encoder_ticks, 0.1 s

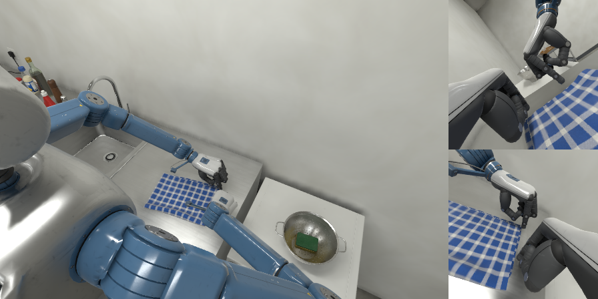R joints 29 54 -74 125 4 -60 87, 530 -154 98, 4 22 -98, 100 0 4, 0, tips 30 62 114, 25 67 177, 9 62 106, -14 57 94, -31 55 85. L joints 70 22 -117 75 10 28 54, 660 -116 100, -1 -50 -87, 0 87 -50, 0, tips 30 -63 114, 24 -68 177, 9 -62 105, -15 -58 94, -31 -55 85. Torso joints 636. Camera -10 -437 1149, 63 29 -72, 45 -89 3
2374,2666,1204,3471,2089,1364,3038,0,30,62,114,25,67,177,9,62,106,-14,57,94,-31,55,85,2847,2296,719,2900,2159,2371,2664,0,30,-63,114,24,-68,177,9,-62,105,-15,-58,94,-31,-55,85,636

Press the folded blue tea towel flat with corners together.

2375,2655,1204,3461,2088,1363,3036,0,30,63,114,24,67,177,9,61,106,-14,57,94,-31,55,85,2834,2289,721,2875,2157,2385,2659,0,31,-63,114,24,-68,177,9,-62,105,-15,-58,94,-31,-55,84,636
